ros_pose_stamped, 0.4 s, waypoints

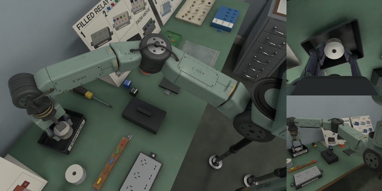R 794 283 45, 0 0 -100, -21 -98 0, 53. Base. Camera 403 374 694, 26 -46 -85, -88 -48 -1
pose: {position: {x: 0.7940, y: 0.2831, z: 0.0447}, orientation: {x: -0.994, y: 0.105, z: -0.001, w: 0.001}}
gripper: {position: 0.0531}
base: {forward: 0.0000, left: 0.0000, turn_left: 0.000}

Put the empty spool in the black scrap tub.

gripper: {position: 0.0685}
